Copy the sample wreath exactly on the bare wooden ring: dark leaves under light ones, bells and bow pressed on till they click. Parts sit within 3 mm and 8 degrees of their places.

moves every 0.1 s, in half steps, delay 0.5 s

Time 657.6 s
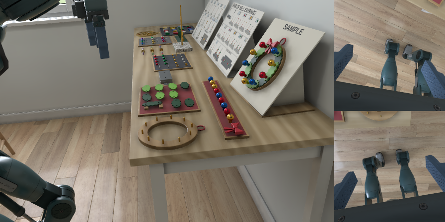C526 R454545435500600501527501404110e448502360 L429554505500600499528500404110e375509555

hold
B504500495
B513500483
B525499466
B536499451
B545498439
B550498432
B552497430
B550497433
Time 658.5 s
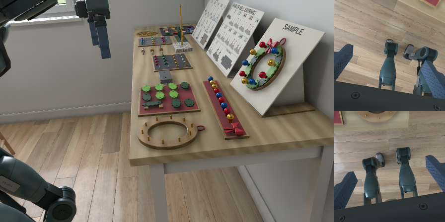C526 R457544432500600501524501403110e449502359 L434554503500600499525499403110e379509555

B544497440
B535498452
B523499467
B511500484
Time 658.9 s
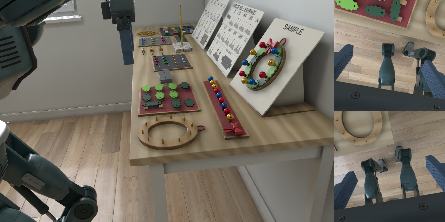C526 R475545417500600501506501400110e453502347 L466554491500600499507499400110e417509552

hold
hold
hold
hold
